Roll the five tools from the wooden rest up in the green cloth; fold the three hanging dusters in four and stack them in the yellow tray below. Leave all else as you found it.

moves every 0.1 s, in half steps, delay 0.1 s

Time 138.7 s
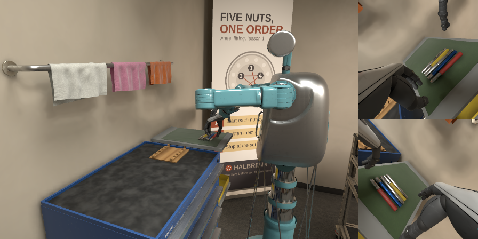C514 R569594623497600501405497532096t515488623i521606624m504606625e640552672 L549602576498600502587502450032t515476624i521430625m504429625e528540505

hold
hold
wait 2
R500502500t500502501i500498501m500497500 Lt500503500i500497500m500497500
R500504500t500508501i500492501m500492500 L500502500t500505500i500495500m500495500
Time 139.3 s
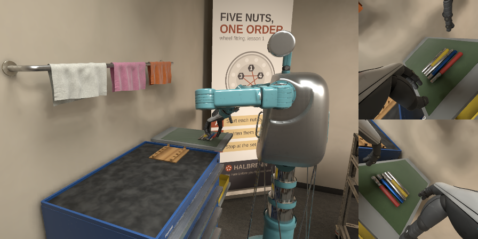C514 R569595623498600500406498533096t515488623i521606624m504606625e640553672 L549602576498600502587502450032t515476624i521430625m504429625e528540505

R500506500t500511501i500489501m500488500 L500504500t500505500i500495500
R501508502t500512500i500487500m500488500 L500504500
R501512502t500512500i500489500m500488500 L498504501
R500514500t500512500i500488500m500488500 L498506501
